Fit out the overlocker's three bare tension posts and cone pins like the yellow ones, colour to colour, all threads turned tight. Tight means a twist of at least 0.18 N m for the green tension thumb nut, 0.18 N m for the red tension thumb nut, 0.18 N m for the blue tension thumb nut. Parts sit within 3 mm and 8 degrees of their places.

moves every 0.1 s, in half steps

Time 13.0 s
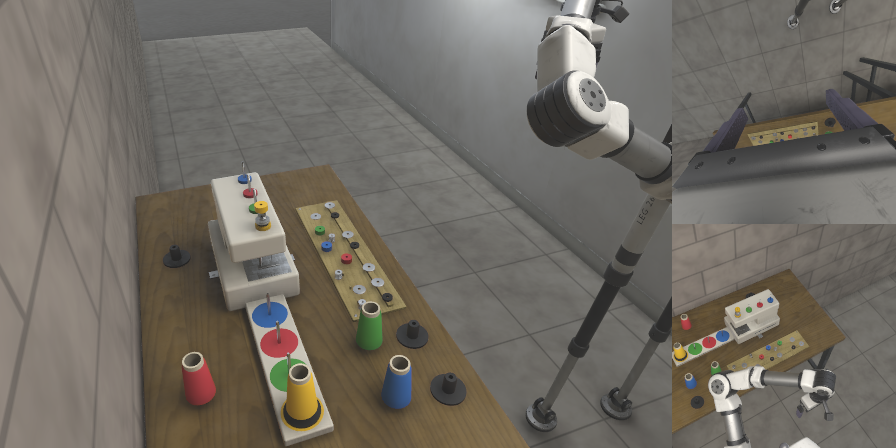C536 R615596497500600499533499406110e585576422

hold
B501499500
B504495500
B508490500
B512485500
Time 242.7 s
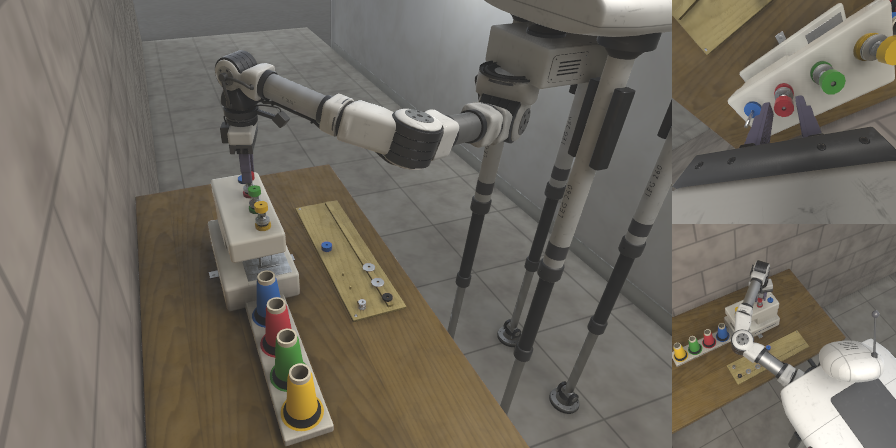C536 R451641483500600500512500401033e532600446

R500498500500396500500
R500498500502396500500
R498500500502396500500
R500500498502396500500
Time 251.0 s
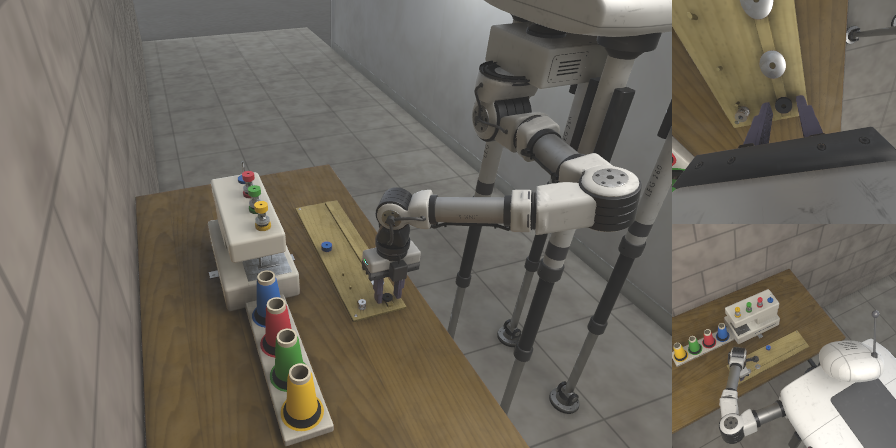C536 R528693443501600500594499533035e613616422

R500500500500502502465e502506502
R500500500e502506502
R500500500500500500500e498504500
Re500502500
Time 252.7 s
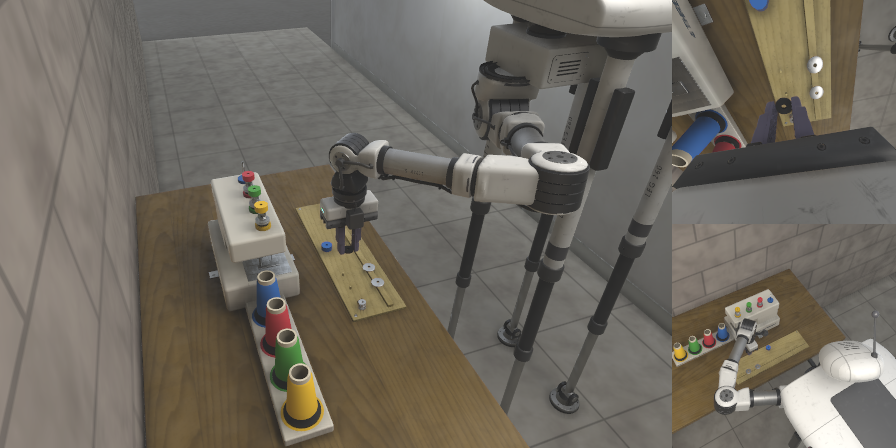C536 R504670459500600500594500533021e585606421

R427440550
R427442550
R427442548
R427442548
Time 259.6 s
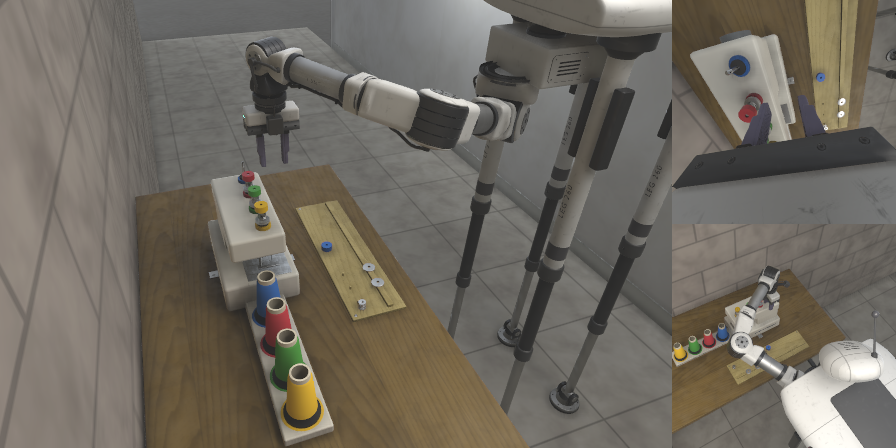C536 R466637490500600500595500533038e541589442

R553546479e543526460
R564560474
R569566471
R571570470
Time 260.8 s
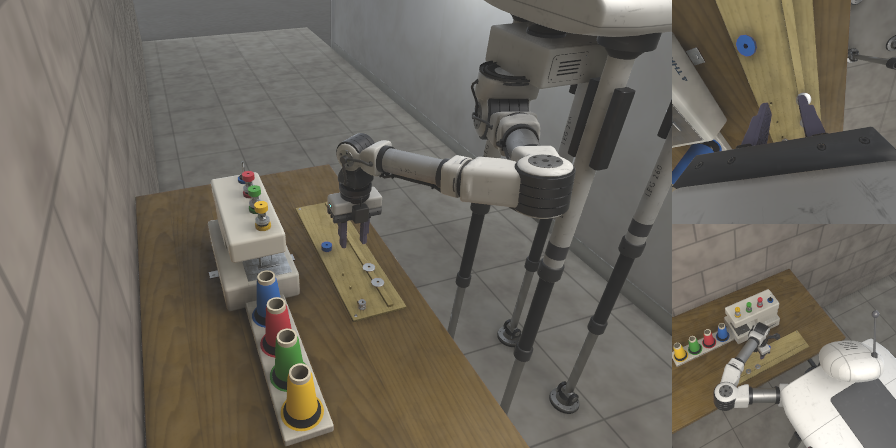C536 R511680471500600500595500533038e583609421

R557554478
R541540483
R526524488
R511512494
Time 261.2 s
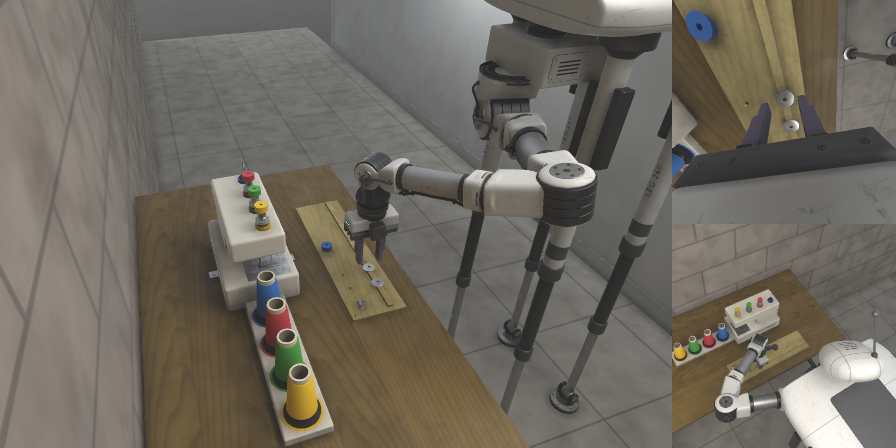C536 R519688468500600500595500533038e593612420

hold
R500500500
hold
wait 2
R500514500
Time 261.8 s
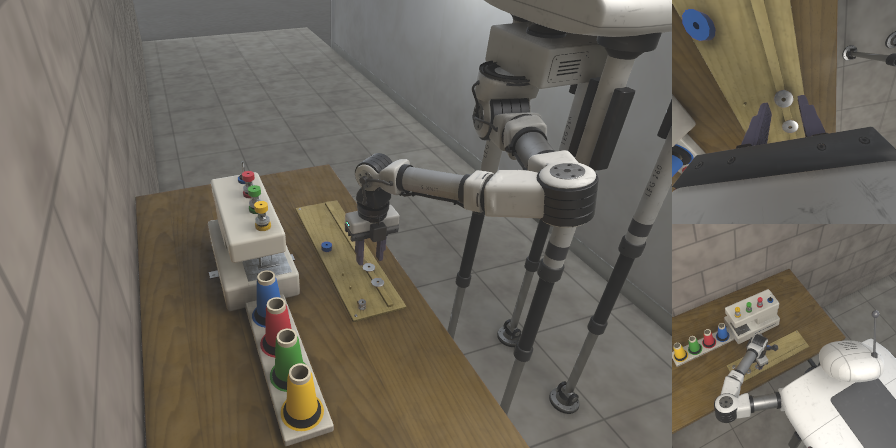C536 R519688468500600500595500533038e594612420

R500528500
R500528500
R500520500
R500512500
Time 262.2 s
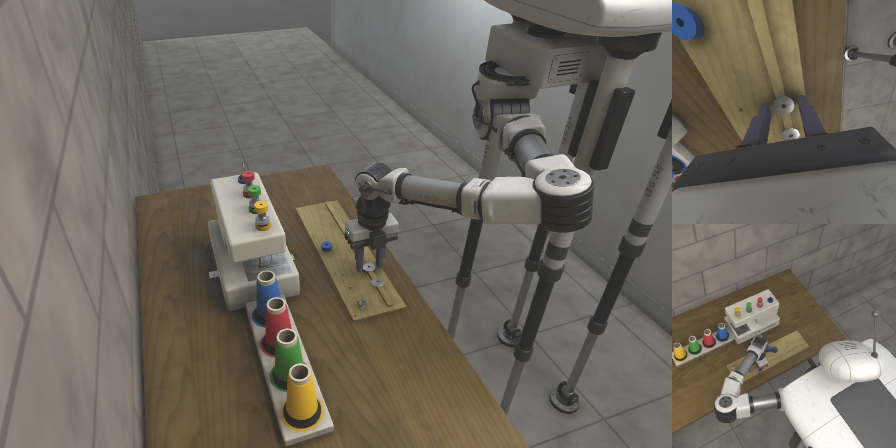C536 R519694468500600500594500533038e593615420

hold
hold
R500498500500500500462
hold
hold
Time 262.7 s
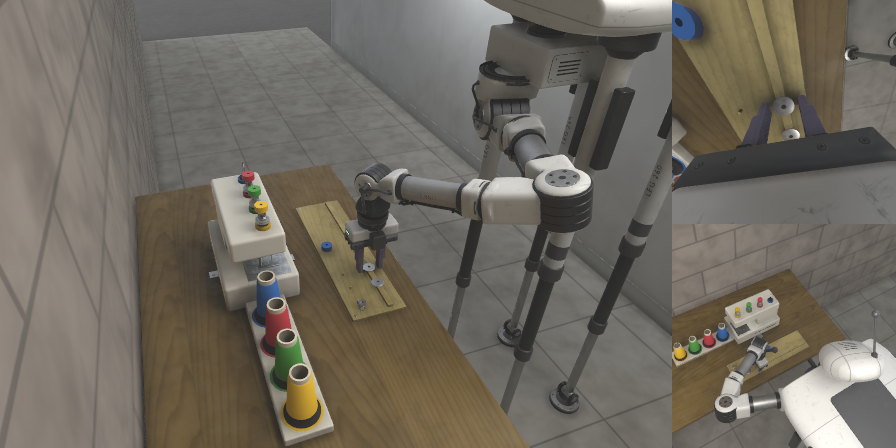C536 R519694468500600500594500533038e593615420

hold
hold
hold
hold
hold
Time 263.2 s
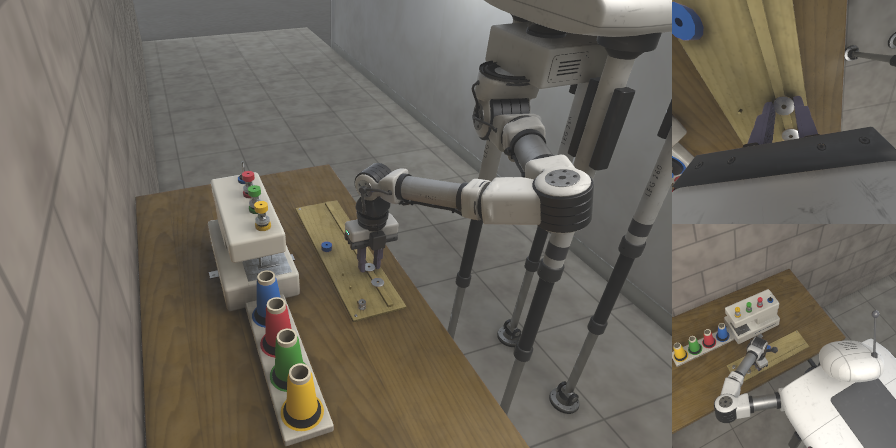C536 R519694468500600500594500533027e593615420

R493478504e494498501
R479456509
R457440517
R434434526
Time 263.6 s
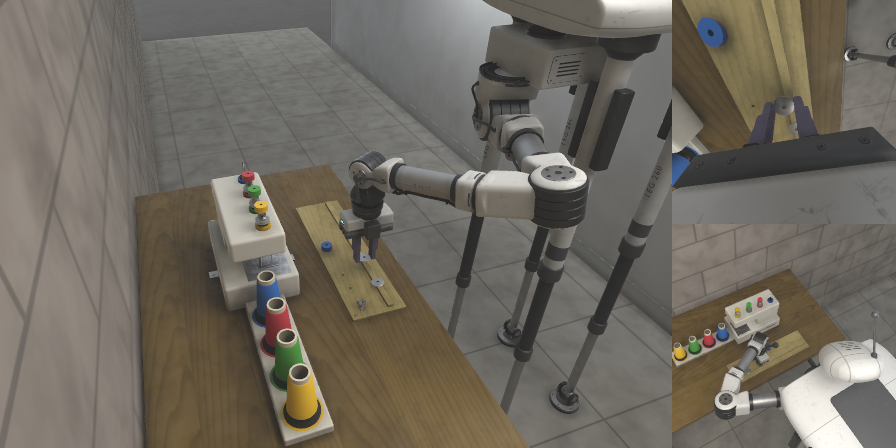C536 R514685470500600500594500533027e588612420

R421432533
R419430534
R419430534
R421430533
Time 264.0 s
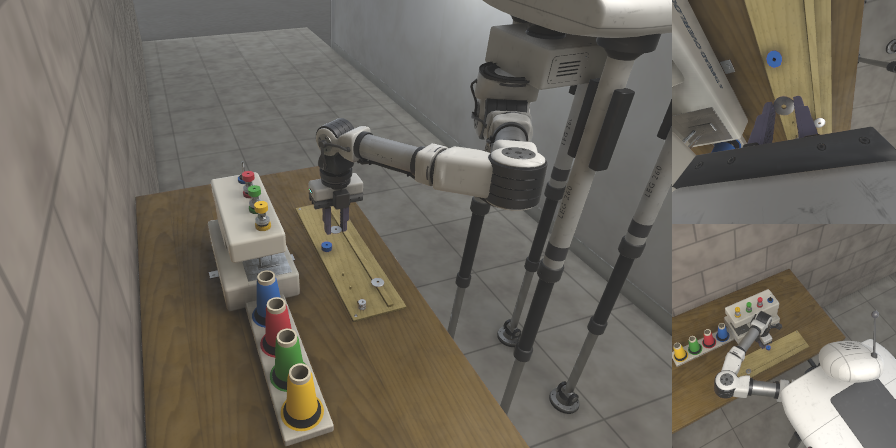C536 R497670477500600500594500533027e570606424

R421432533
R421432531
R419432532
R419430532
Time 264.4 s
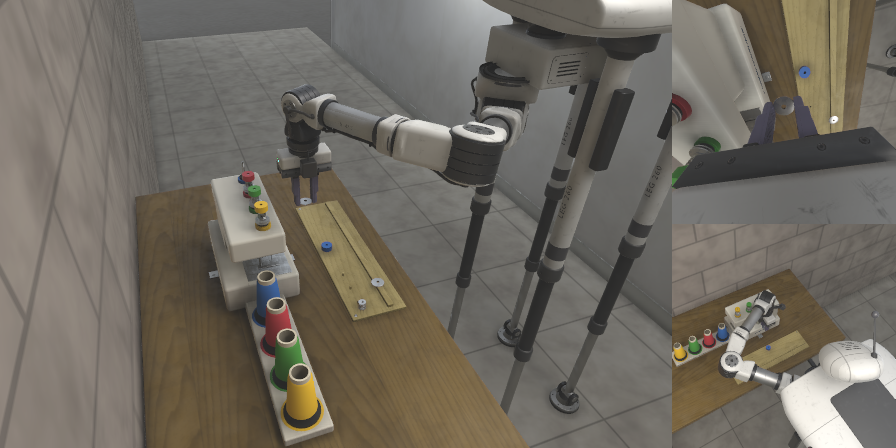C536 R480656484501600500594499533027e553599432

R421430533
R423432533
R427438530
R436446526
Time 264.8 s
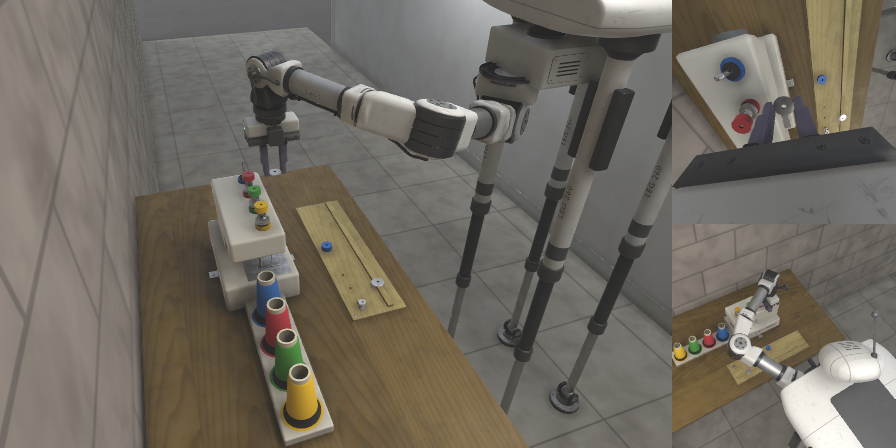C536 R463641491501600500595499533027e539592443

R451464521
R461480517
R453494518
R443504522
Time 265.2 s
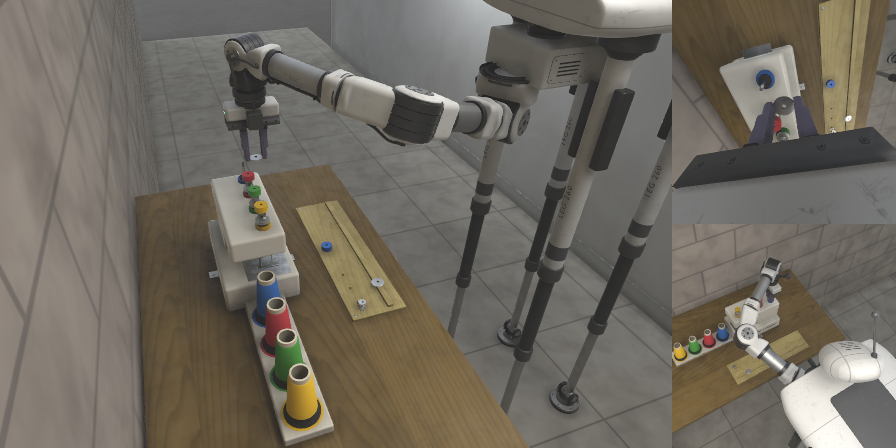C536 R453635495500600500594500533027e530590451

R455514518
R473518510
R489512504
hold
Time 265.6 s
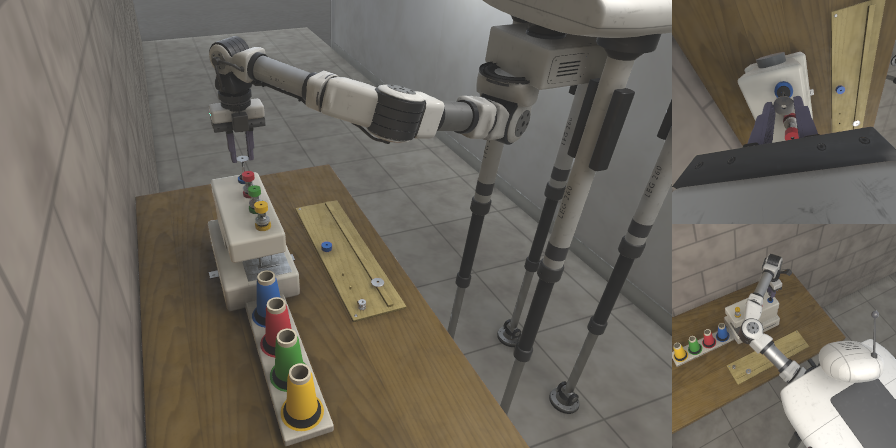C536 R446638498500600500595500533027e525592457

hold
hold
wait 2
R500502498
R500504498
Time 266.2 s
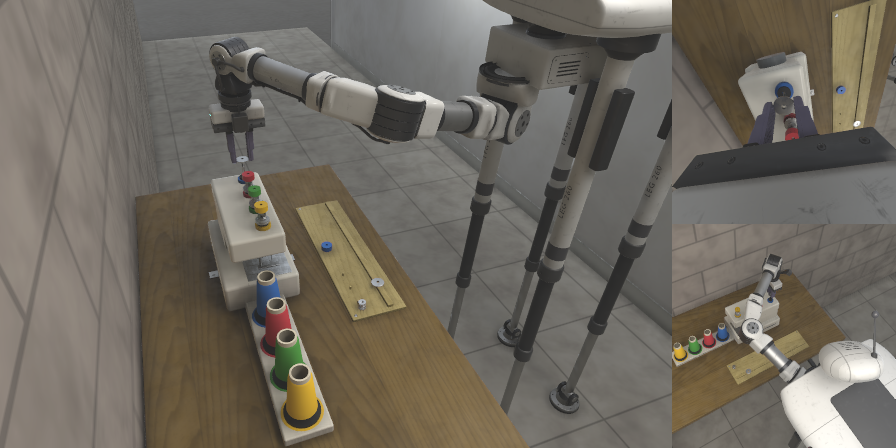C536 R446639498500600500595500533027e525592456

R500508500
R500510500
R500512500
R500510500
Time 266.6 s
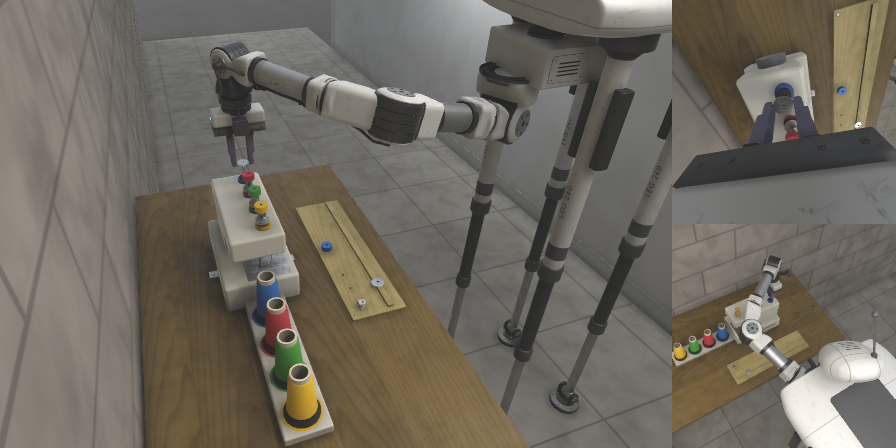C536 R446641498500600500594500533027e525593456

R500510500
R500510500
R500512500
R500512500
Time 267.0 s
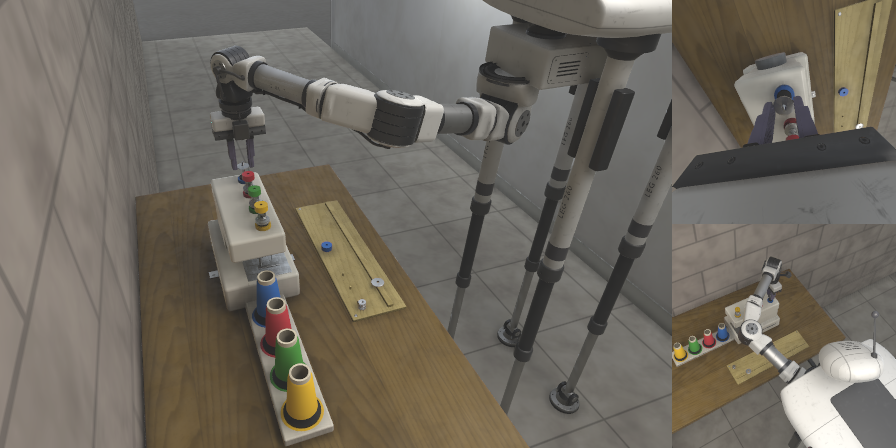C536 R446643498500600500594500533027e525594456

R500510500
R500510500
R500510502
R500510502
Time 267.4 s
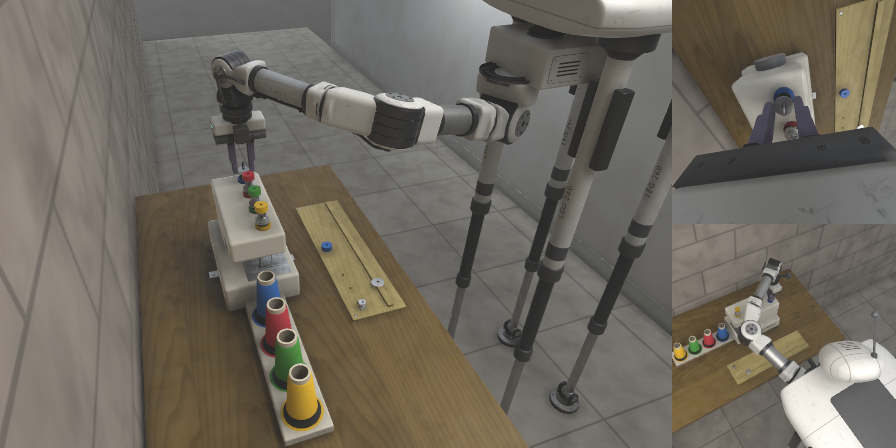C536 R446645498500600500594500533027e525595455

R500510500
R500512498
R500512500
R500510500
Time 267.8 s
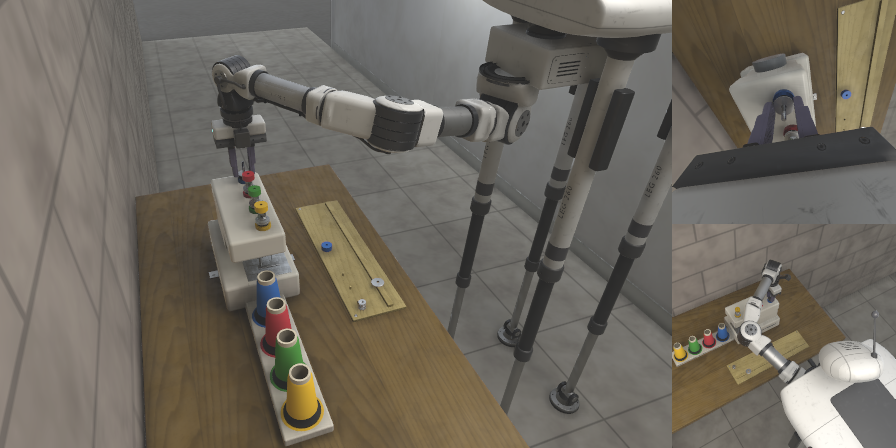C536 R446648498500600500595500533027e525597455

R500510500
R500508500
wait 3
R500502500500500500510
hold
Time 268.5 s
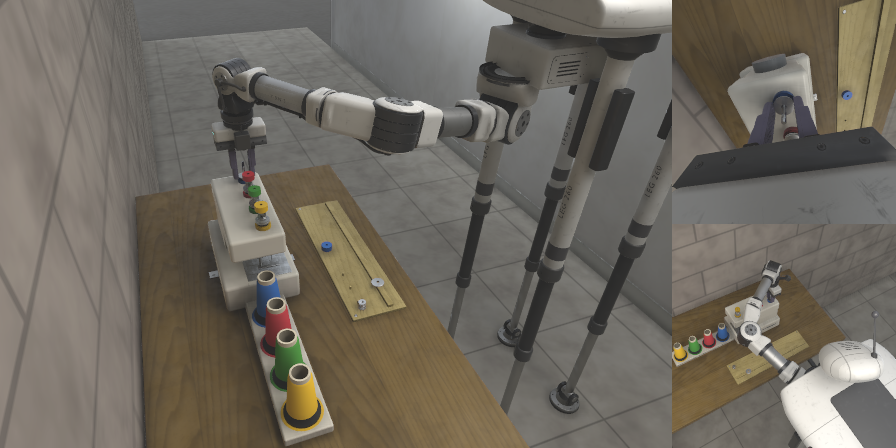C536 R446649498500600500595500533027e525597455

hold
hold
hold
hold
R500476500
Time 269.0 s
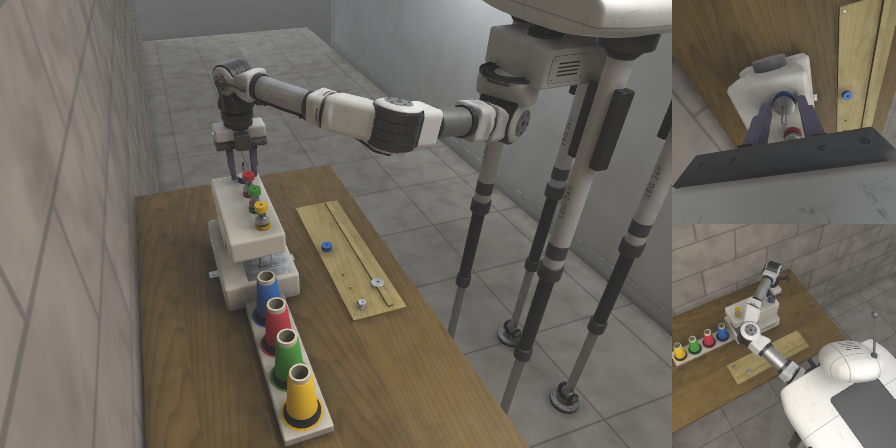C536 R446649498500600500594500533037e525597455

R502452500
R507438496
R516440490
R535460480
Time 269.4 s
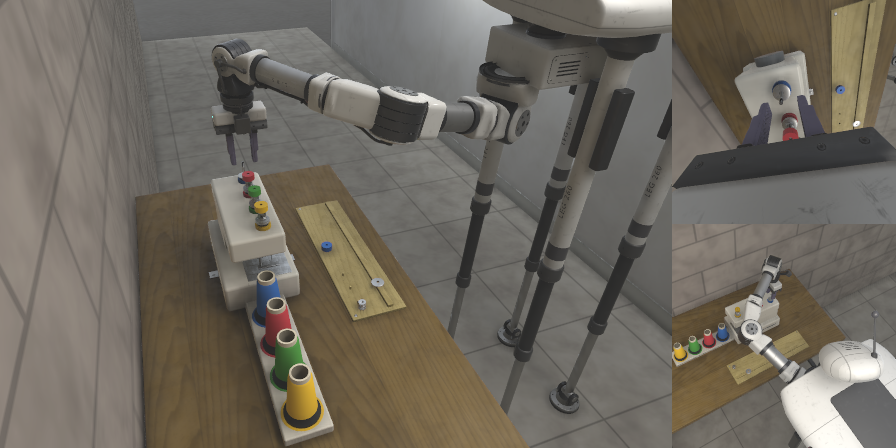C536 R448638497500600500594500533037e526592455

R553482470
R566496463
R571500460
R564506464
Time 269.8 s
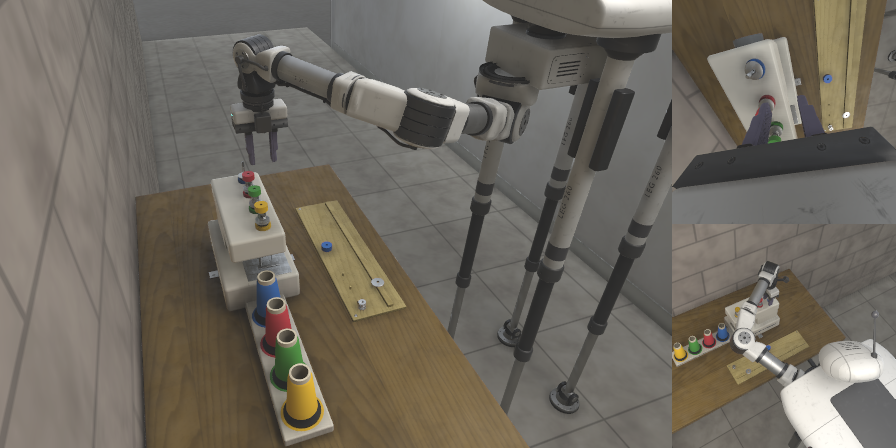C536 R461635490500600500595500533037e538590444

R554514468
R556534467
R566552463
R573564460
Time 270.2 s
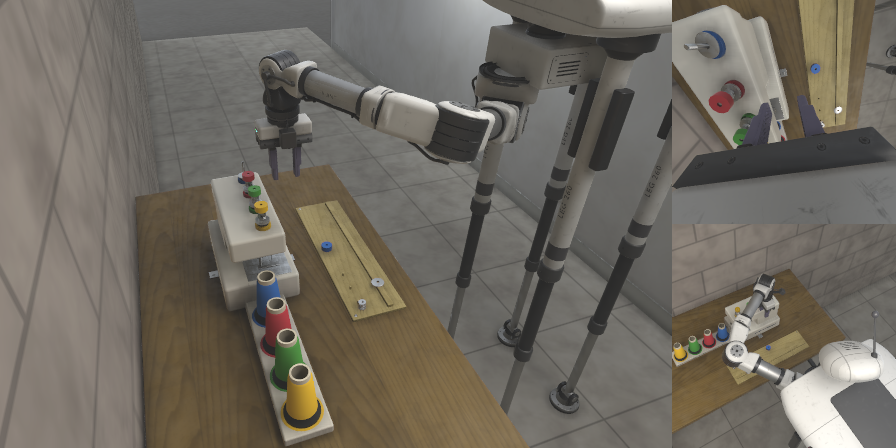C536 R474642482500600500594500533037e550593435

R573566458
R573568460
R571568460
R571568458e579542467
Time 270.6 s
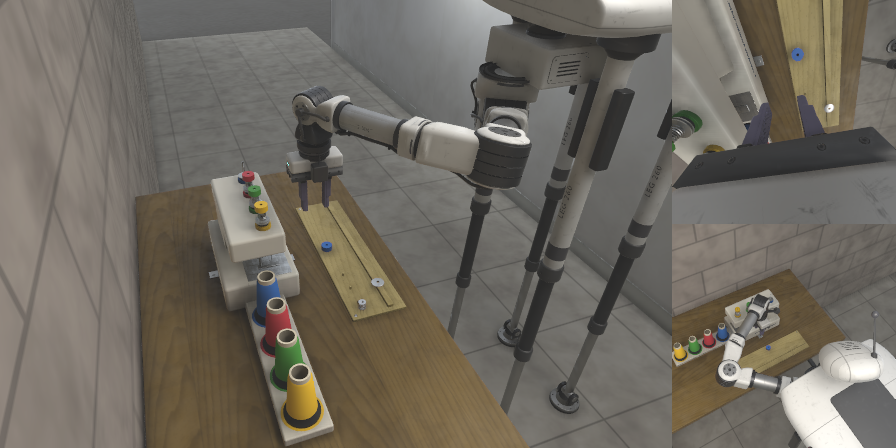C536 R490657474500600500594500533037e566600426

R573566458
R573568460
R573568460
R573566460
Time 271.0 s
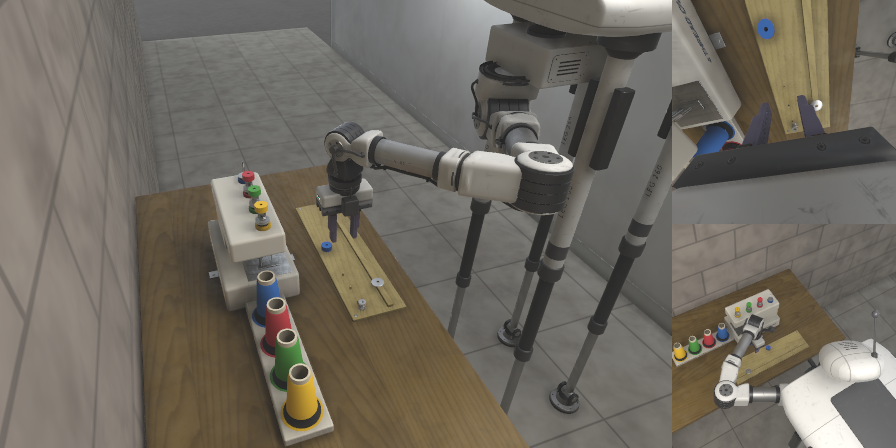C536 R506672465500600500595500533037e584608421

R571566460
R566560463
R556552467
R542538475
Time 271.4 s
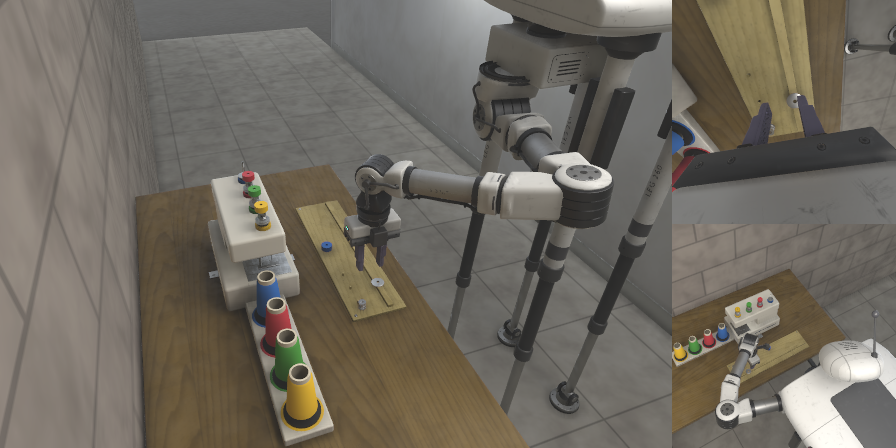C536 R520685457500600500595500533037e601614420

R527524484
R511512494
hold
R500500500
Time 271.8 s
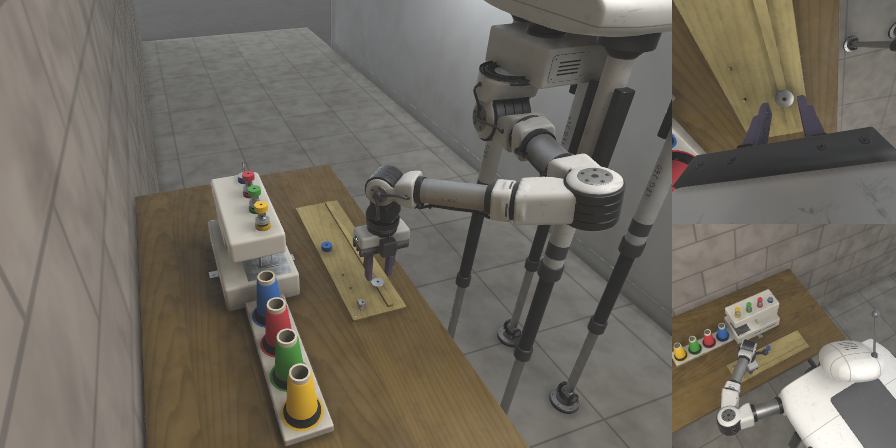C536 R523688455500600500595500533037e606615421

hold
hold
hold
R500514500
R500528500
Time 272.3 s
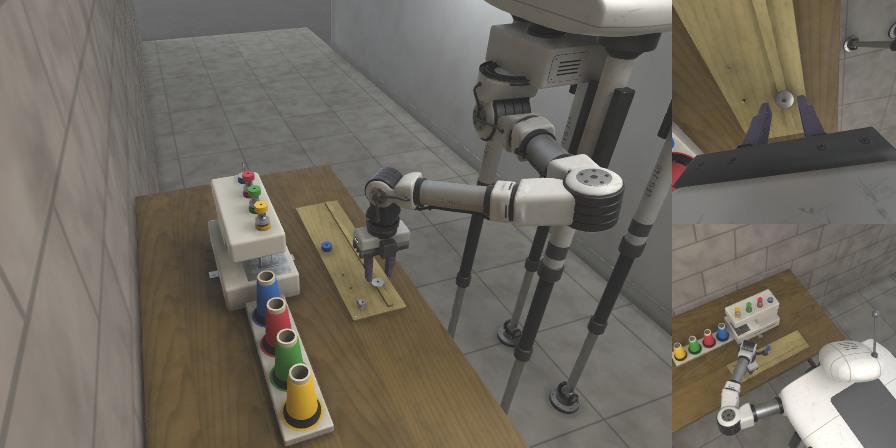C536 R523690455500600500595500533037e605615421

R500528500
R500520500
R500510500
R500504500
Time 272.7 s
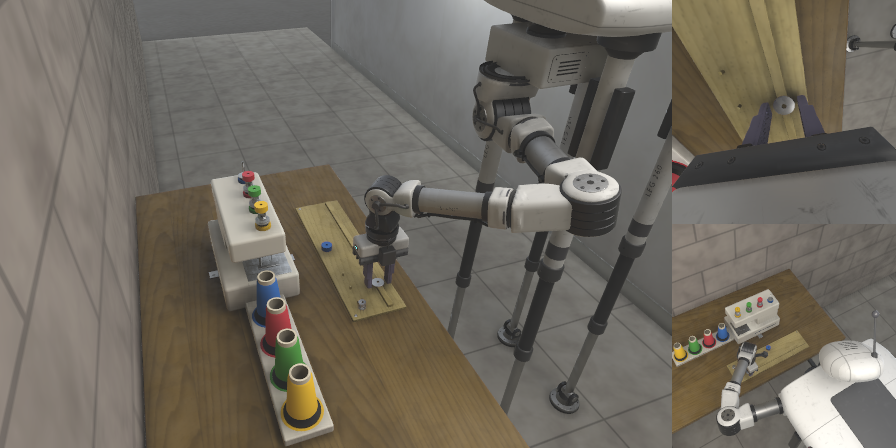C536 R523694455500600500594500533037e605618421

hold
R500500500500500500463
hold
hold
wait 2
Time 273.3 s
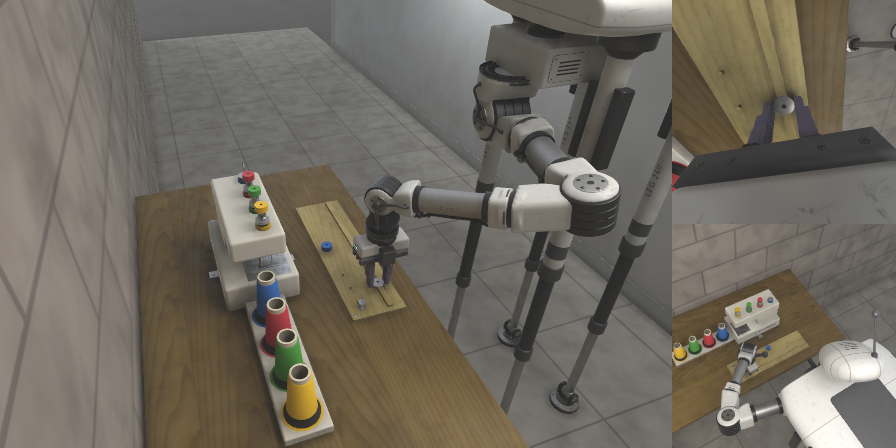C536 R523694455500600500594500533028e605618421

hold
hold
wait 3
R495480503
R484458510
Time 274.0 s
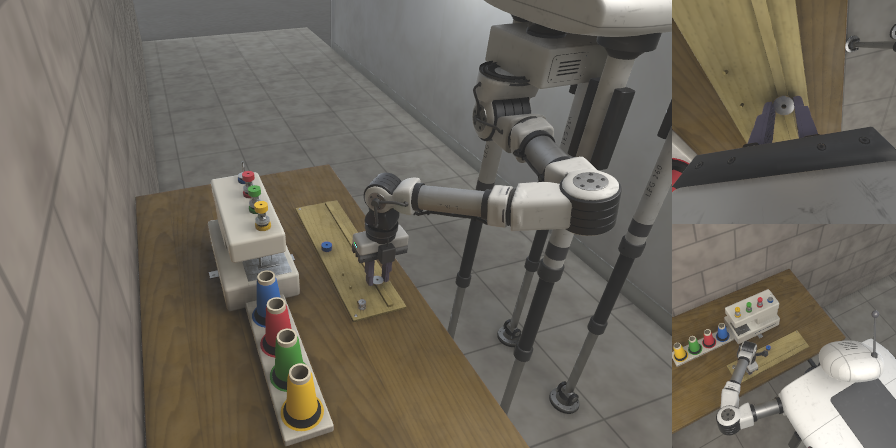C536 R522691455500600500594500533027e605617421

R462444522
R442442533e428482497
R429440540e418484497
R427436540
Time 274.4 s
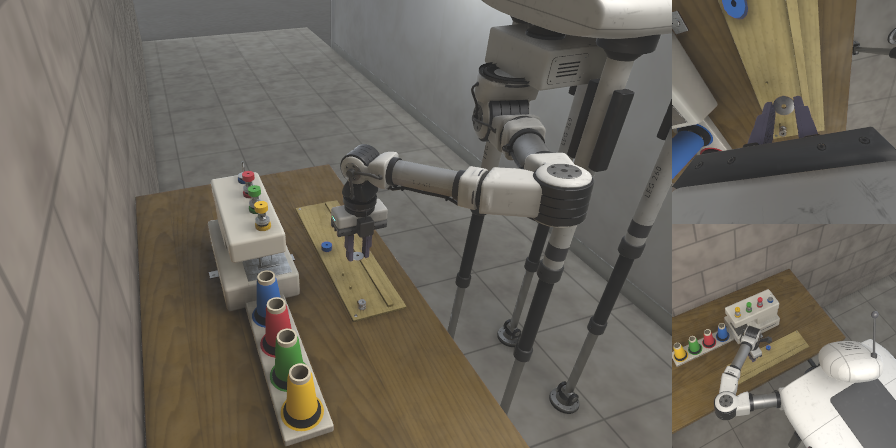C536 R510678462500600500595500533027e591613420

R427436540
R427440542
R427438542
R427436542
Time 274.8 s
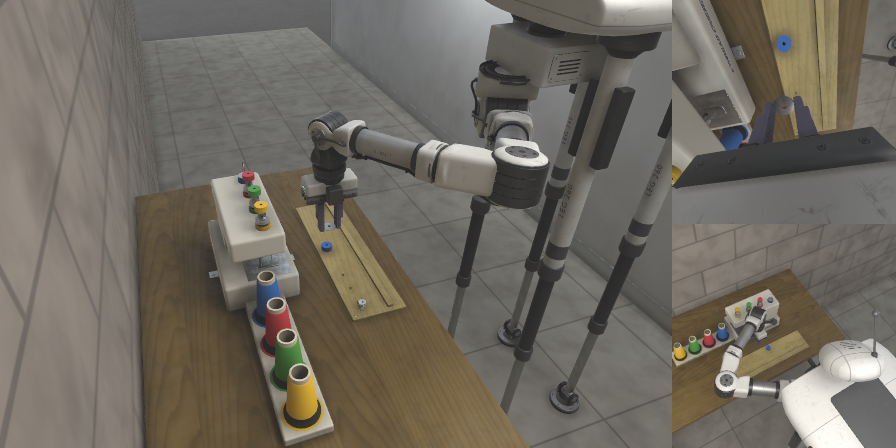C536 R494664471501600500594500533027e572606423

R427436540
R427438540
R427438540
R427438540
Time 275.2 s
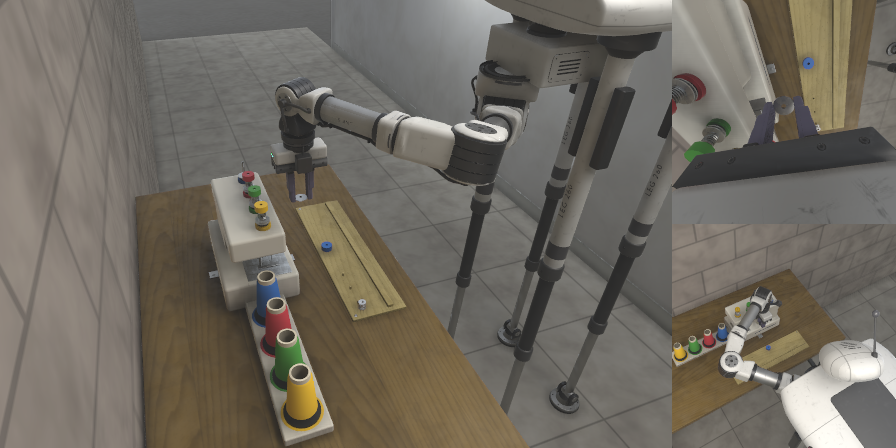C536 R478651480501600500594500533027e555599430

R427438542
R429440540
R432446537
R438454534
